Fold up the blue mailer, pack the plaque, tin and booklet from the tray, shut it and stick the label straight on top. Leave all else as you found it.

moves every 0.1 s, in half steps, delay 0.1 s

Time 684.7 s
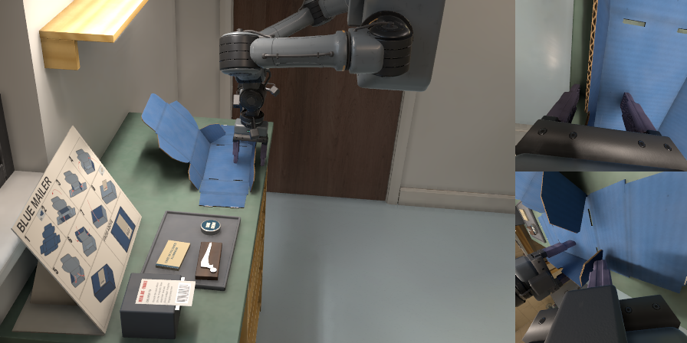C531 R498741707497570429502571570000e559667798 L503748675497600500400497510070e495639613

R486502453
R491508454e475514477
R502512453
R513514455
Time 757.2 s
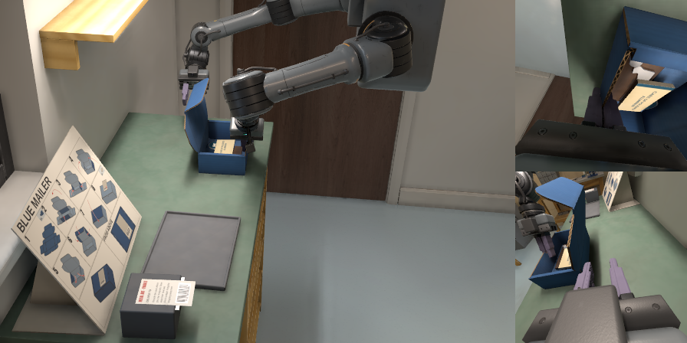C531 R455722722497533406400507505030e526660775 L501741684503587550400500505007e501650580

hold
R500500500500500500500
hold
R503500500500500500525
R517496505500500503500
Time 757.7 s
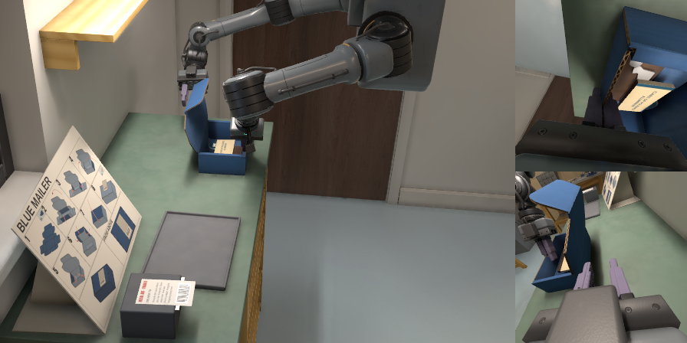C531 R455722721498534406401510506030e526660775 L501741684503587550400500505007e501650580

R533490508502500507540
R537486504500500506500
R531486493499500501531
R523488478
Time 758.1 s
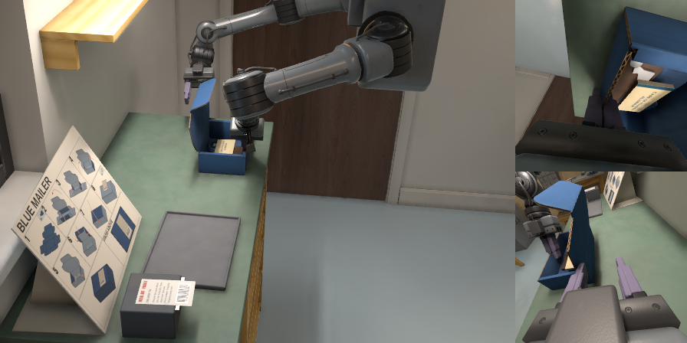C531 R460720722497534406400507506058e534663783 L501741684503587550400500506007e501650580

R520490466
R519494452500498497500
R517498443500500492481e508516500
R508502440499500489500e499516489
